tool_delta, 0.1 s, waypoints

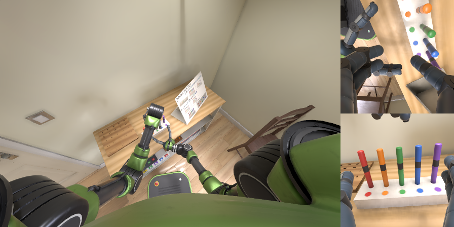R -75 807 348, -59 0 81, 81 0 59, 126, tips 0 -75 146, 12 74 147, -12 74 147. L -89 724 381, 0 100 -9, -20 9 98, 39, tips 0 29 145, 12 -28 147, -12 -28 147. Base. Camera 940, 0 84 54, 100 0 0

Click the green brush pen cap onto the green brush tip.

done
